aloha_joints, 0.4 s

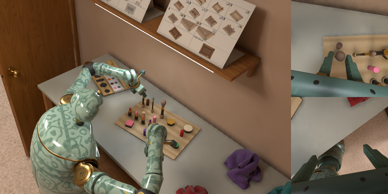R joints 136 54 -91 118 -108 129 -159, 418 -232 199, 0 0 -100, 0 -100 0, 110. L joints 112 64 -83 116 106 -110 -76, 562 329 127, 48 15 -86, 30 -95 0, 29. Torso joints 208. Base. Camera 25 -1054 1413, 28 70 -66, 94 -33 5
[1.951, 1.109, -1.450, 2.032, 1.850, -1.916, -1.325, 0.27, 2.366, 0.948, -1.584, 2.064, -1.882, 2.244, -2.777, 1.00, 0.208, 0.000, 0.000, 0.000]

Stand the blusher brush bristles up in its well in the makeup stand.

[1.865, 1.125, -1.463, 2.062, 1.739, -1.837, -1.331, 0.27, 2.366, 0.948, -1.584, 2.065, -1.883, 2.244, -2.776, 1.00, 0.208, 0.000, 0.000, 0.000]
